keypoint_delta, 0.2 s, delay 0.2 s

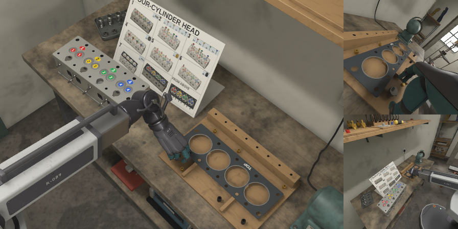R 16 1222 721, 1 100 1, 75 0 -66, 60, tips 15 10 122, 24 86 123, 6 83 123, -8 31 78, -18 32 70. Base. Camera 1274, 0 81 58, 100 0 0

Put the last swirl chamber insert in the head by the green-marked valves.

R506501510496499464472500498t500510500i500490500m500489500r500500500l501500500
